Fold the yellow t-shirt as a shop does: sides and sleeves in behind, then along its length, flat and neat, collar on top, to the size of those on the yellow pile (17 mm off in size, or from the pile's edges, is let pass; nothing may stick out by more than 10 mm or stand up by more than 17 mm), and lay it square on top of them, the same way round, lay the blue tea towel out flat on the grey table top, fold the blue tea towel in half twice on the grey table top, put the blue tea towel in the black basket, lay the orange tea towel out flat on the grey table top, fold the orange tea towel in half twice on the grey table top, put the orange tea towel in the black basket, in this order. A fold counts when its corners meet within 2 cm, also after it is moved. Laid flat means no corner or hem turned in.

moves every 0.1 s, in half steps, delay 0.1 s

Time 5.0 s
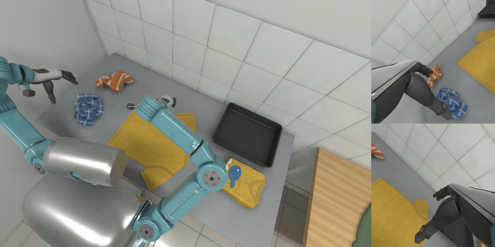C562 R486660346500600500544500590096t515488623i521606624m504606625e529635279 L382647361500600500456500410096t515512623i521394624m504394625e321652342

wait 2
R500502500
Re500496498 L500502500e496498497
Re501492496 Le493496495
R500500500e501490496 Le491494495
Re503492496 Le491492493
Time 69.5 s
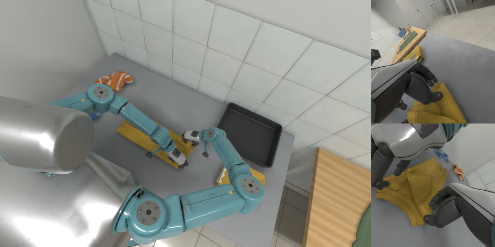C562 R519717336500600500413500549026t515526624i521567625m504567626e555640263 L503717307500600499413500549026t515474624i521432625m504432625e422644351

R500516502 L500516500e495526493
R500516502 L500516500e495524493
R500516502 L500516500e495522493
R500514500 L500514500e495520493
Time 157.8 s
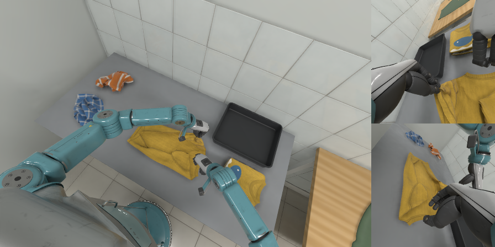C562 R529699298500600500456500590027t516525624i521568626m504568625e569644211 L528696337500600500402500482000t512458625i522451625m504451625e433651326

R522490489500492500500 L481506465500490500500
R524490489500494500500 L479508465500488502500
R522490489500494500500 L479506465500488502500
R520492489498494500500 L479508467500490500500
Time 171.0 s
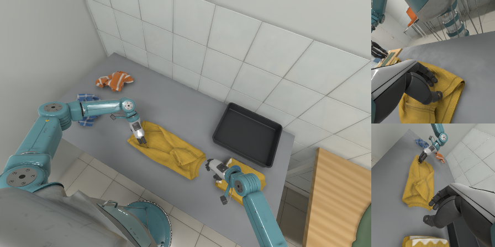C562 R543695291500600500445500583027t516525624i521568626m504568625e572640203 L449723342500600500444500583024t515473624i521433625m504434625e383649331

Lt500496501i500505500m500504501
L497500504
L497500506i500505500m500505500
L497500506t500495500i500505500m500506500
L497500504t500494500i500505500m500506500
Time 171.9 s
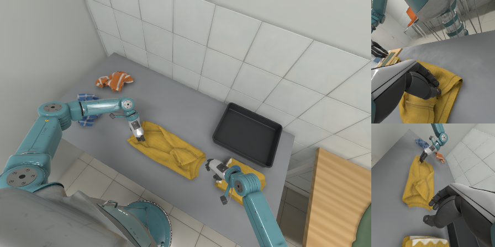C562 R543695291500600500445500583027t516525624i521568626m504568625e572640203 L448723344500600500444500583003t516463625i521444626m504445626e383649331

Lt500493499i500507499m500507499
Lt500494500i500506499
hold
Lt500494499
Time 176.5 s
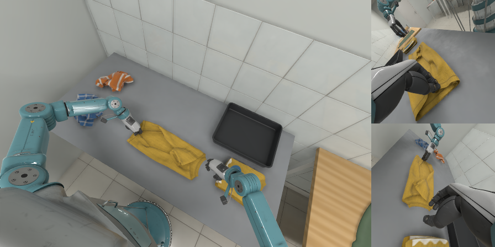C562 R543695291500600500445500583027t516525624i521568626m504568625e572640203 L443721349500600500415500552000t512451623i521454624m503452626e371646327

L500500500t507466481i496523486m502515491
Le500492502
hold
Li496523487
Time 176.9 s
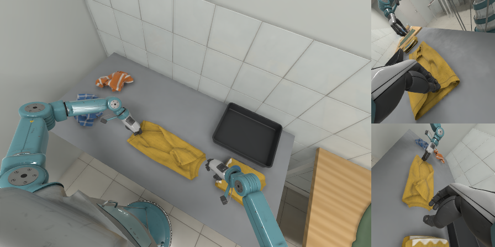C562 R543694291500600500445500583027t516525624i521568626m504568625e572640203 L443721349500600500414500550000t513451623i521454624m504451626e370646327

hold
hold
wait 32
L497500504500498500500
L493502507500496500500
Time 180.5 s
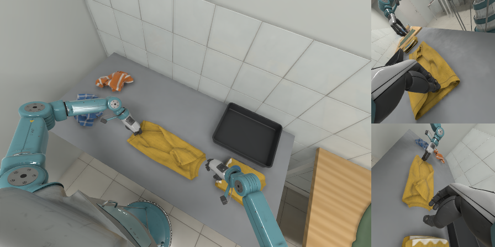C562 R543695291500600500445500583027t516525624i521568626m504568625e572640203 L443721349500600500414500550000t513451623i521454624m504451626e371645327

L489502508500494500500
L489500508500492500500
L491500509500492500500
L493500509500494500500
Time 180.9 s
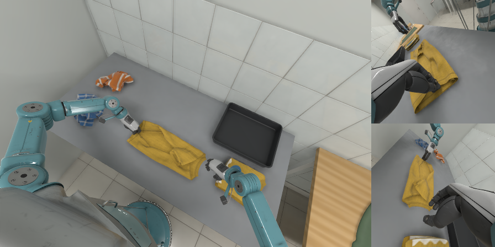C562 R543695291500600500445500583027t516525624i521568626m504568625e572640203 L441722351500600500411500546000t513451623i521454624m504451626e369645327

hold
hold
Lt502505501i500496501m500498499
Lt501506501i501495502
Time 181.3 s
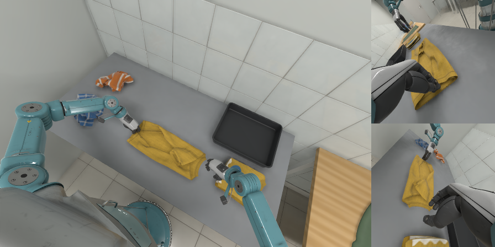C562 R543695291500600500445500583027t516525624i521568626m504568625e572640203 L440722352500600500410500544000t513451623i521454624m504451626e369645327

Lt501506500
Lt501502499i501501500m499501499
Lt500501499
Lt500502500i501500500
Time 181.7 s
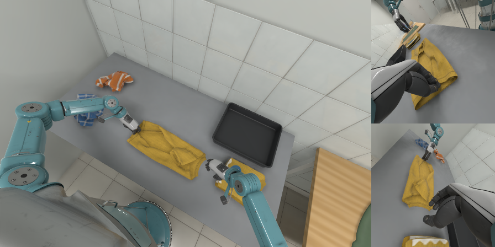C562 R543695291500600500445500583027t516525624i521568626m504568625e572640203 L440722352500600500410500544000t513453622i523450626m503449626e369645327

Lt500503500m500500501
Lt500502500m500500501
hold
Lm500500499
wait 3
L500494500500498500500t500502500i501497501
L502486500502494500500t500509501i502491502m500494501
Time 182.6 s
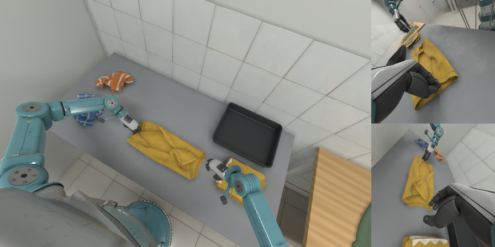C562 R543695291500600500445500583027t516525624i521568626m504568625e572640203 L440722352500600500410500544000t512454622i523452625m502449626e369645327

L506476503502490500500t500518502i503483503m499487501
L511474506500486500500t500521502i501480502m499485501
L521480507500482500500i500485500m500487500
L527488506500480500500t501507500i498490498m501493499
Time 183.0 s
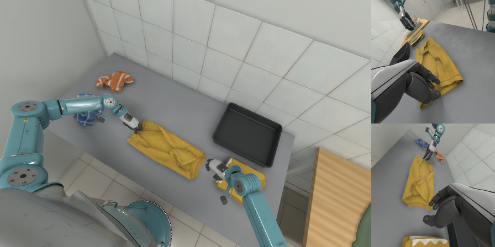C562 R543695291500600500445500583027t516525624i521568626m504568625e572640203 L442717353500600500407500537021t512472624i525437628m501436627e367643326

L533492507500478500500i498496498m502497499
L539494508500478500500t502500500
L539498508500478500500i499500500
L537502510500478500500i499500500
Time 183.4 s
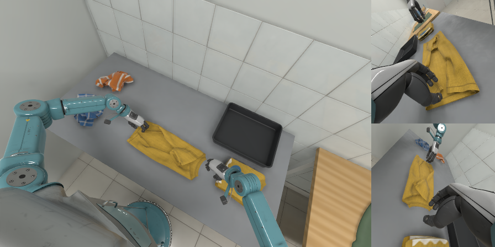C562 R543695291500600500445500583027t516525624i521568626m504568625e572640203 L449715354500600500402500521030t513476623i523431626m503431626e369642328

L535508509500480500500
L531512509500482500500
L523510507500486500500t501499501i499501500
L514506504500490498500
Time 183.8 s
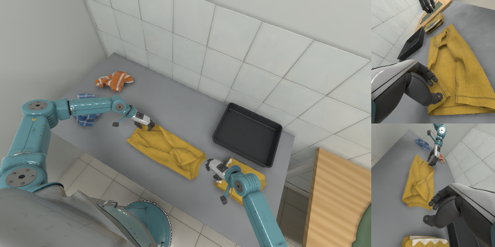C562 R543695291500600500445500583027t516525624i521568626m504568625e572640203 L456717356499600500400499507030t514476624i522431626m503431626e373644329

L506504501
Li500500499
hold
hold
L500506502
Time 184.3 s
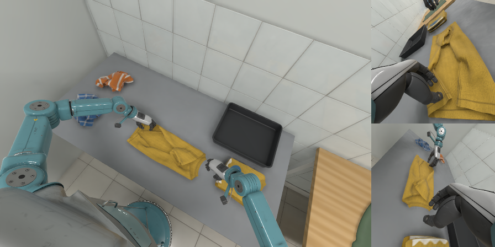C562 R543695291500600500445500583027t516525624i521568626m504568625e572640203 L458718356500600500400500504028t515475625i521432625m503431626e374645329

L499512504
L501518504500500502500
L499520504
L499518504e510502503
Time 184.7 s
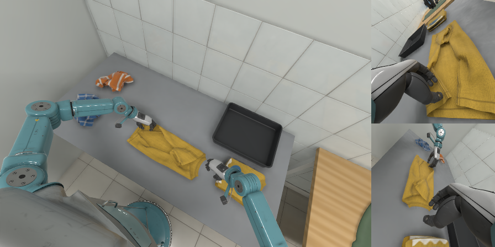C562 R543695291500600500445500583027t516525624i521568626m504568625e572640203 L458720357500600500400500504029t515475625i521432625m503431626e375646329

L499514504
L502508502
hold
Lm501500500
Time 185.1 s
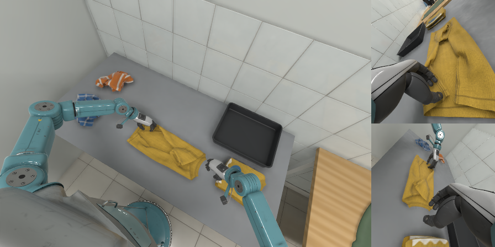C562 R543695291500600500445500583027t516525624i521568626m504568625e572640203 L458723358499600500400499504029t515475625i521432625m503431626e377647330

hold
Lt500497500i500501501m501504500
L496500499t500494500i500504501m500506500
Li500504500
L494502501t500495500i500507500m500506500
L494502501t500495500i500507500m500506500
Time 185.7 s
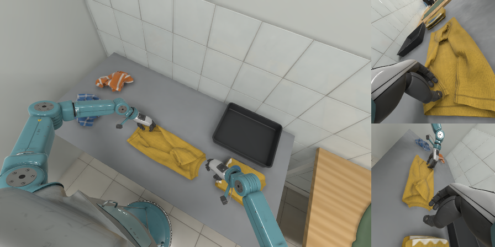C562 R543695291500600500445500583027t516525624i521568626m504568625e572640203 L457723358499600500400499504021t515471625i521434626m504436626e376646330

L494500501t500495500i500506500m500506500
L494500499t500495500i500507500m500506500
Lt500495499i500507499m500506499
L496502501t500495499i500507499m500506499
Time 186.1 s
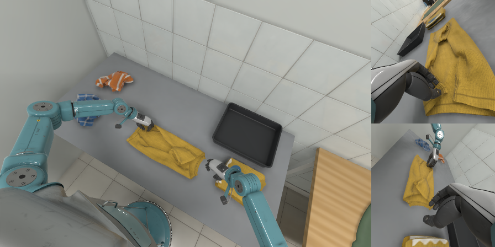C562 R543695291500600500445500583027t516525624i521568626m504568625e572640203 L456723358499600500400499504009t515466625i521441626m504442626e376646329

Lt500495500i500507499m500506499
Lm500505500
Lt500495500i500506499m500505500
Lt500492499i499507498m500506499
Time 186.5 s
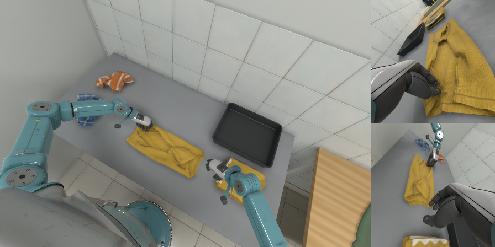C562 R543695291500600500445500583027t516525624i521568626m504568625e572640203 L455723358499600500400499504001t515463625i522447626m504447626e375646329

Lt502482494i498512496m500506497
L498502500t504468486i497521491m501511494
Lt506457477i496528485m501515491
hold
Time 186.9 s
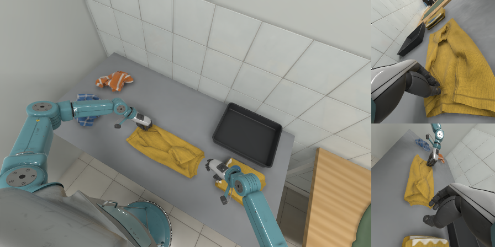C562 R543695291500600500445500583027t516525624i521568626m504568625e572640203 L455723358499600500400499504000t515462626i521449626m504450626e375646329

hold
hold
L498498500500504500500
L496494501500506498500
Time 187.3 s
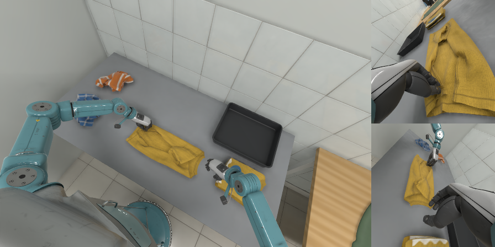C562 R543695291500600500445500583027t516525624i521568626m504568625e572640203 L455723358499600500400499504000t516462626i522449626m505451626e375646329

L492490503500508498500
L490488502500510500500
L492488503500512500500
L493490503500510500500
